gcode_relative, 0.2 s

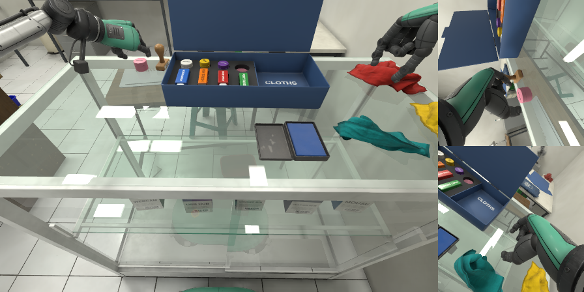R 516 -354 134, -2 14 -99, 99 13 0, 33, tips 15 14 125, 15 80 125, 7 43 74, -10 40 66, -21 39 59. L 747 261 56, 70 10 -71, -16 99 -1, 37, tips 15 -11 125, 16 -82 126, 6 -44 74, -10 -41 66, -22 -39 60. Base. Head 0 44. Camera 116 0 336, 66 0 -75, 0 -100 0

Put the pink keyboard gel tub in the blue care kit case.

T2 G91 G1 X2.5 Y0.0 Z-3.5 A0.0 B0.0 C0.0 S36.7
